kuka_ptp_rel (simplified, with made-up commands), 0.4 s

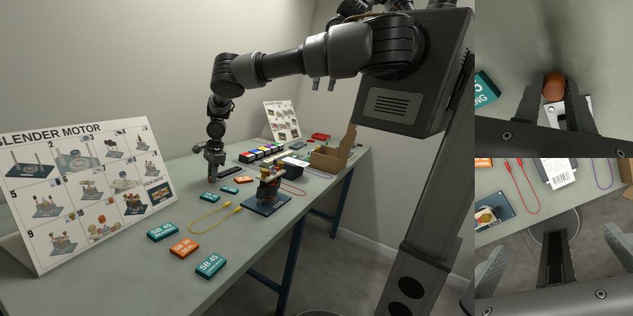R joints 142 11 -119 128 -46 31 -154, 376 -94 416, 0 0 -100, 0 -100 0, 110. L joints 76 20 -115 61 -58 2 -152, 588 252 17, 0 0 -100, 96 -29 0, 25. Torso joints 901. Base. Camera -152 878 447, 66 -68 -32, -68 -72 11

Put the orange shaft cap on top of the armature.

L: PTP_REL {A1 1.12, A2 0.84, A3 0.48, A4 2.29, A5 -1.02, A6 -0.46, A7 1.01}
L: GRIP(0.0)
